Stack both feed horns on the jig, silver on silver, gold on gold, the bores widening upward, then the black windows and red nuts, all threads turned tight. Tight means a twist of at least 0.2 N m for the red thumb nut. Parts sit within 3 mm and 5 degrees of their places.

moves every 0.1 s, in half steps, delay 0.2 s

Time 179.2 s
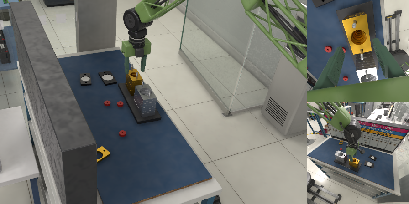C538 R494715567500600499592500540061e561579507

R449510408500436500500
R449520404500434500500
R452516401500436500500
R456518399500438500500
R460520397500440500500
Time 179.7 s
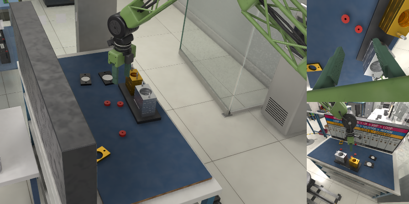C538 R480711541500600500554500584061e554573492

R466518396500442500500
R474516394498442500500
R478516393498444500500
R484516393500446500500
R490518390500446500500
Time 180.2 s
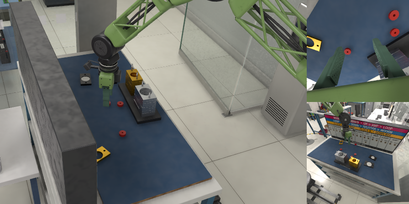C538 R471716513500600500499500600061e545572476

R494518390500448500500
R494518390500450500500
R494524394500448500500
R497536404500448500500
R497548428498456500500
